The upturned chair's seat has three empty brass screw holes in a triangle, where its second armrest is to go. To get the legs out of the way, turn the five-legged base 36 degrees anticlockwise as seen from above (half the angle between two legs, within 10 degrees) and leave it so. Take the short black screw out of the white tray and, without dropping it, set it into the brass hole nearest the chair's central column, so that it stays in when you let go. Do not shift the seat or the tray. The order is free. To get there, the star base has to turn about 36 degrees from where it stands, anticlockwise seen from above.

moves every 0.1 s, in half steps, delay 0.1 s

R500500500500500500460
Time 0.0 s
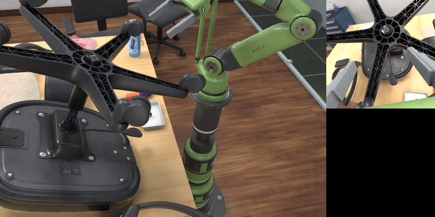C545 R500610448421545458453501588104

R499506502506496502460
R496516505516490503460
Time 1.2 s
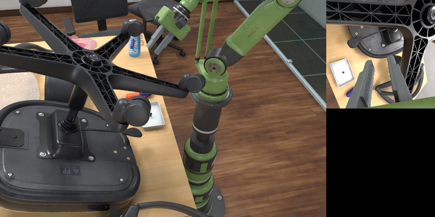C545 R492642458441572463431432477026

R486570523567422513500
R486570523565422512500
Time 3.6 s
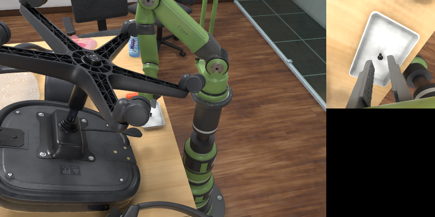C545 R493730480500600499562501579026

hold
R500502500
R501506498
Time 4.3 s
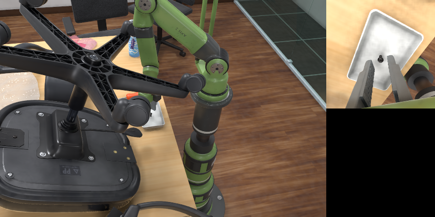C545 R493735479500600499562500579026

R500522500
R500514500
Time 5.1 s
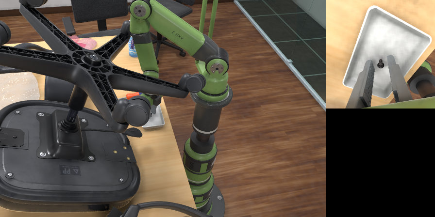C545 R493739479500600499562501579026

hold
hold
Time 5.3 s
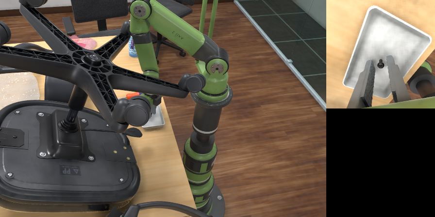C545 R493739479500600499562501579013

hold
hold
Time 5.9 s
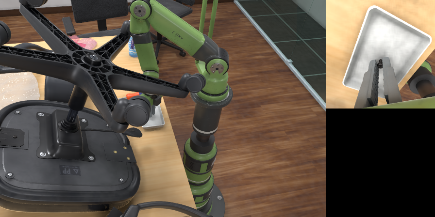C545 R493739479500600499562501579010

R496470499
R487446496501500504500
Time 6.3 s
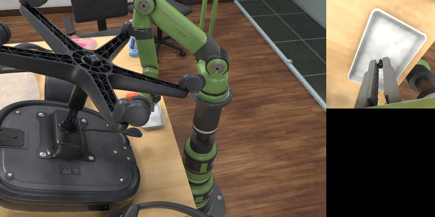C545 R491730478498600500562502579010

R468404481501496515500
R474418481502494513500
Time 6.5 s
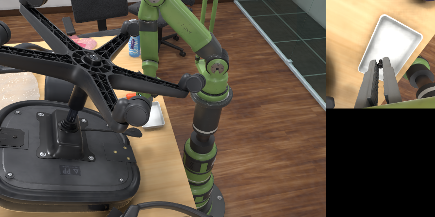C545 R488720477492600501560504580010

R485436482505494510500
R487444483505494510500
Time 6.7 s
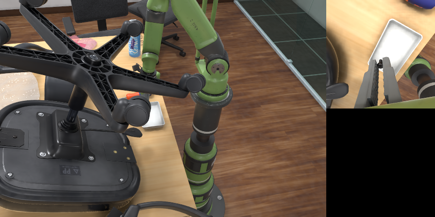C545 R486714475489599501559506581010

R487438483507492511500
R486422477508488515500
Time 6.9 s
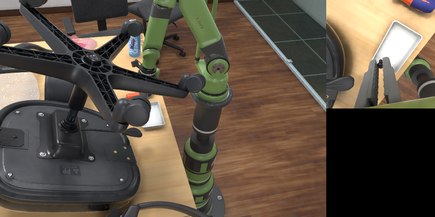C545 R484706473484599503556507582010

R487406469511484518500
R491398463512482521500
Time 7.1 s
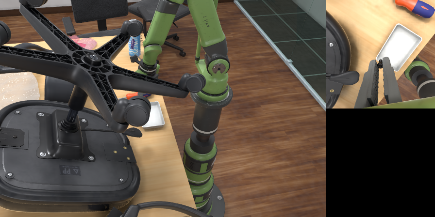C545 R483700471480598505553507584010

R493396462514482523500
R496398459515482526500
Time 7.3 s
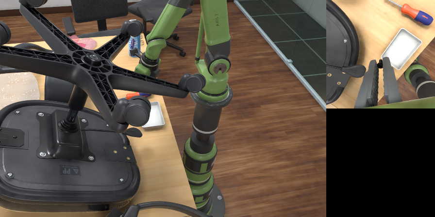C545 R482686467470595508545506589010

R501398456515480526500
R504398455512480527500
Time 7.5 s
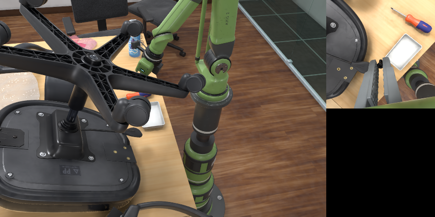C545 R482675462460591512539505592010

R507402452510480526500
R511402445510480528500
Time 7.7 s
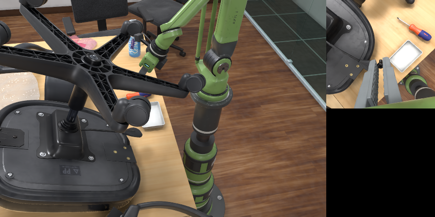C545 R483664458451586512532505595010

R515408440508480528500
R517414434505480525500
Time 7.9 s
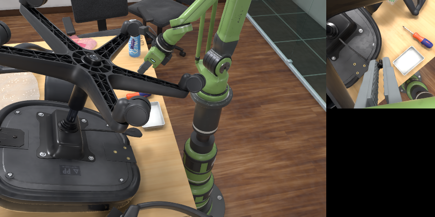C545 R484654452441580512524504597010

R517424426504482520500
R517440415505484518500
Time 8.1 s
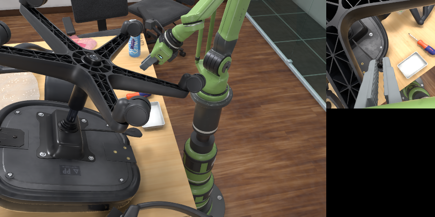C545 R486645445434575508517504598010

R513464406504486514500
R504496401506492508500
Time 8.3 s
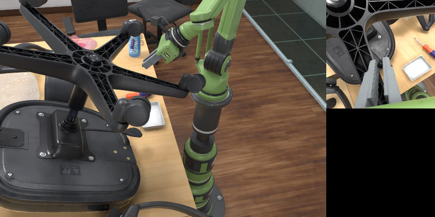C545 R488640436429570506512503599010

R490526407508500502500
R476552429506506500500
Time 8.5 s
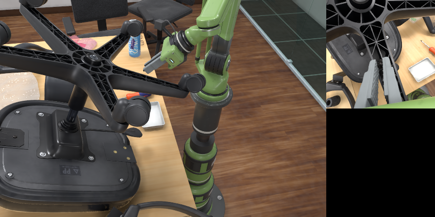C545 R488640426427568507510501599010

R470558455503508499500
R476548478
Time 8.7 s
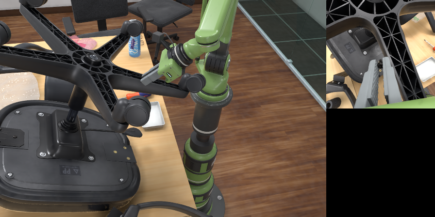C545 R486644421427568509512500599010

R486530491500502500500
R494514498
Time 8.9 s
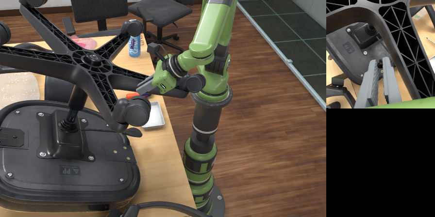C545 R483650418428568511515499599010

hold
hold
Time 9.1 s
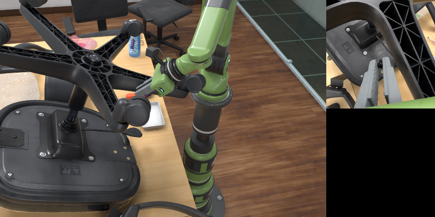C545 R482651418428568512515499599010

R499502508501500498500
R499504516501498496500
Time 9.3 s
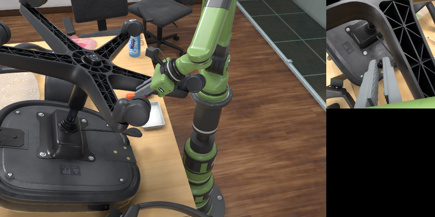C545 R482651418428568512515499599010

R500506525502494492500
R502508532505488491500
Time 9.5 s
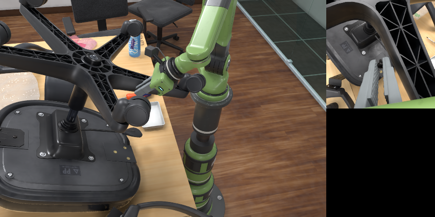C545 R482652421429570511513498599010

R504510535508482494500
R502512539512476495500
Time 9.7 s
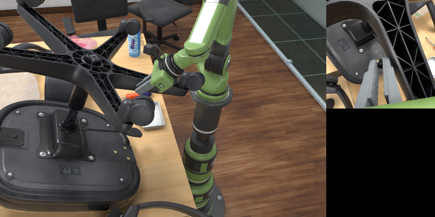C545 R482653423431571509509496600010

R501512544516472495500
R498512546519468493500
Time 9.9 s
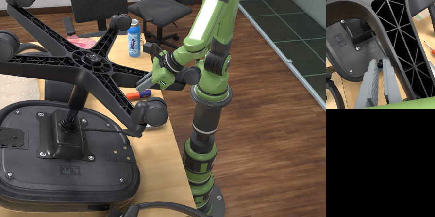C545 R482654428431572504496490599010

R495510549519468493500
R493508548518468495500
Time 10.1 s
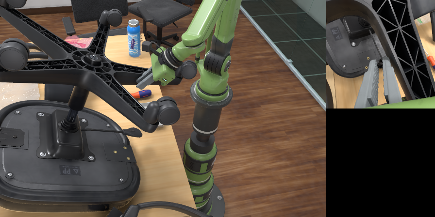C545 R482655433433574501483483597010

R492506544518472497500
R492506539518474497500
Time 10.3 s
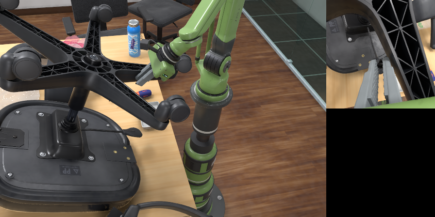C545 R481656438434575499473478594010

R490504532516480497500
R491502527513484498500
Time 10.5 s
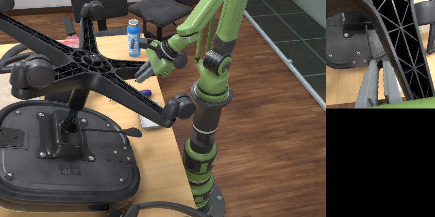C545 R480657442435576498465473590010

R495500517509490499500
R496500511506494500500
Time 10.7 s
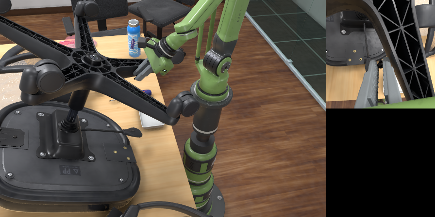C545 R480657444435576497461470587010

hold
hold
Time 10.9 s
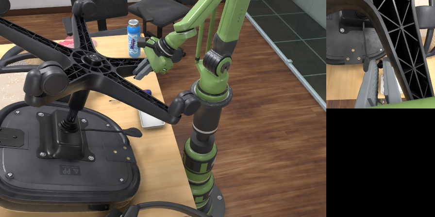C545 R479657444435576498460469586010

hold
R505504491499498497500
R512512481497498495500
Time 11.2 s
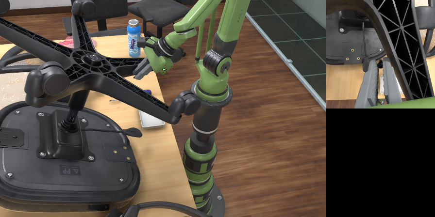C545 R479657444435576498460469586010

R521534467496500486500
R526558458493500477500
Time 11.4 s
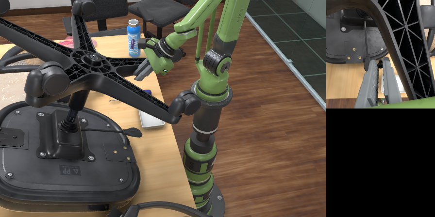C545 R481659442437578497459470586010

R527574456488502471500
R526580458485502468500
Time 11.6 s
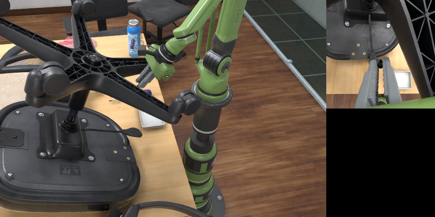C545 R484665437445583495457477587010

R522582459481504469500
R513578458478506472500
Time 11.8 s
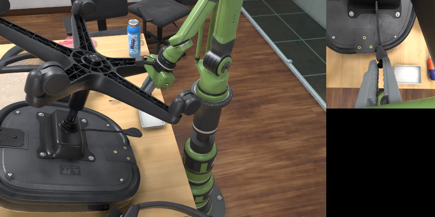C545 R486674433455589490456487589010

R499572458478508478500
R486564458480510485500
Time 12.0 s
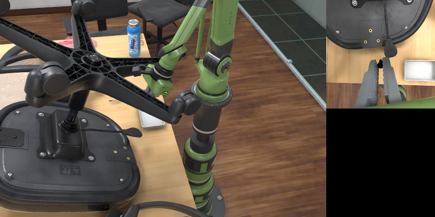C545 R487682428463592484457498590010

R465564459482512492500
R446568460486512498500
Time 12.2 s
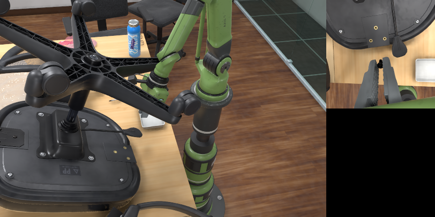C545 R485689424467592479461507592010

R434572464491512503500
R430574469496510507500
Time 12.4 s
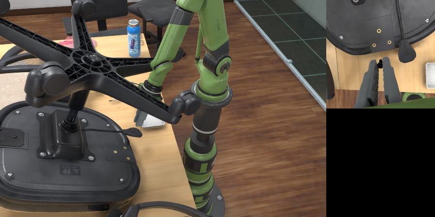C545 R479697420466591476465511593010

R436572476499508508500
R447570477502504507500
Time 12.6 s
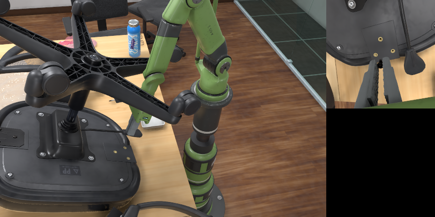C545 R471704417463590477468511594010

R462554482
R478534489
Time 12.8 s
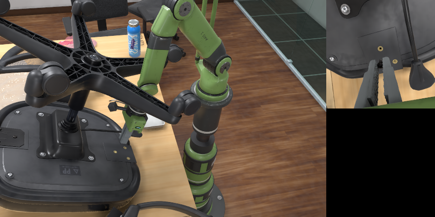C545 R466712415461589478469510595010

R489518494
hold
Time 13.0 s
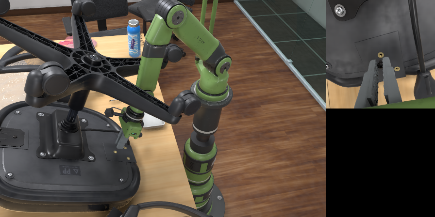C545 R465714414461589478469510595010

hold
hold
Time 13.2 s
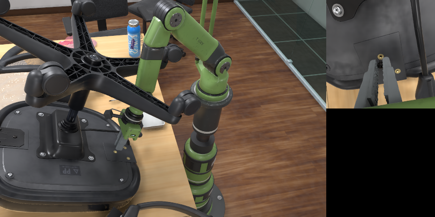C545 R464715414461589478469510595010

R496504499
R494510498
R492512498
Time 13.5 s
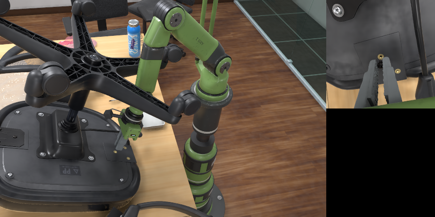C545 R464716413461589478469510595010

R495510496
R497508497
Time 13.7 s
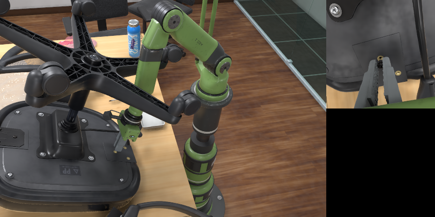C545 R463717413461589478469510595010

hold
R498502499
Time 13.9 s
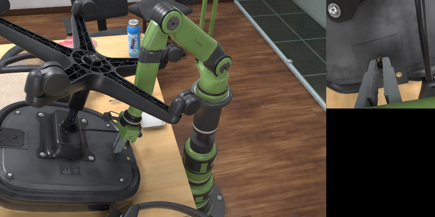C545 R463718413461589478469510595010

hold
hold
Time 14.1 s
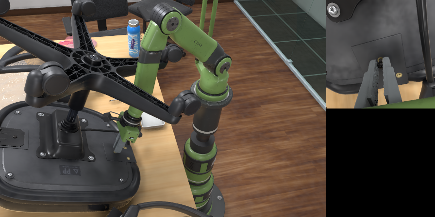C545 R463718413461589478469510595010

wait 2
R500502500
R498502499493518496500
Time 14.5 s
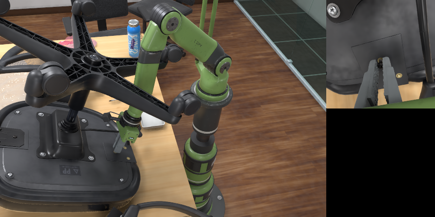C545 R463718413461589478469510595010

R498504499476552488500
R498504499466578483500
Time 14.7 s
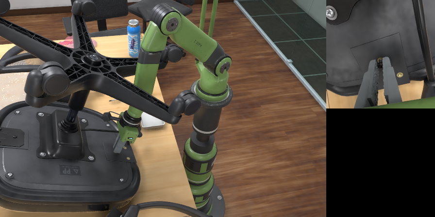C545 R463718413461589478486518597010

R498504499462586480500
R498502499461588477500
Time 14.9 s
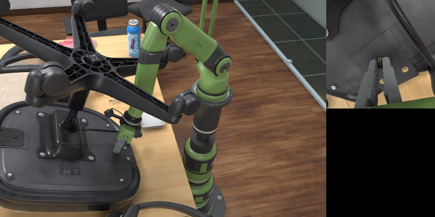C545 R463718413460589478517531594010

R498502499461588477500
R498502499461588479500
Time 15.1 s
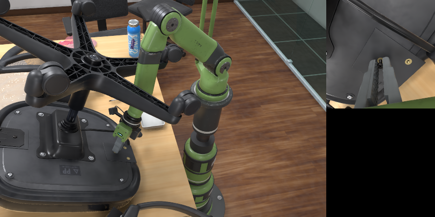C545 R463718413461589478548540578010

R498502499461588479500
R500502500461586477500
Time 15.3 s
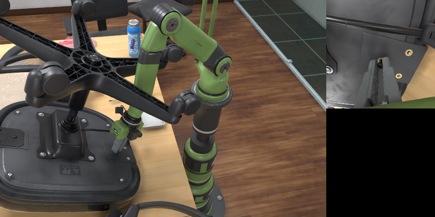C545 R462718413460589478572545552010

R500502500461586477500
R500502500462586480500
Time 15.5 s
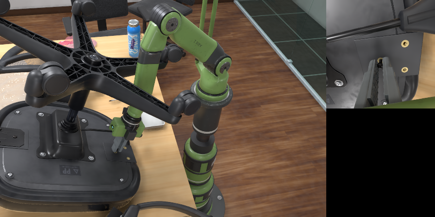C545 R462718413461589478587544521010

R500502500462588480500
R498502499461588477500
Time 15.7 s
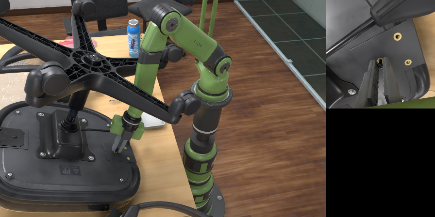C545 R463718413460589478592538486010

R498502499461588477500
R498502499461588479500
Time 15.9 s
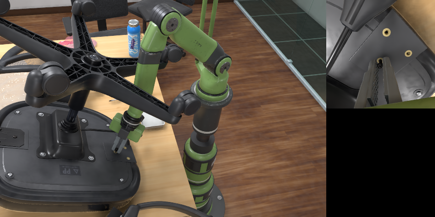C545 R462718413461589478585526454010

R500502500461588479500
R500502500461588479500
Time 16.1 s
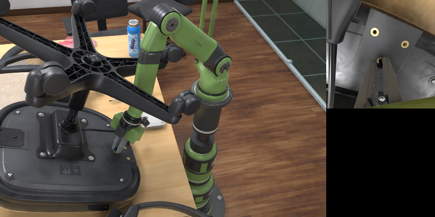C545 R462718413460589478567511426010

R500502500461588477500
R498502499461588477500
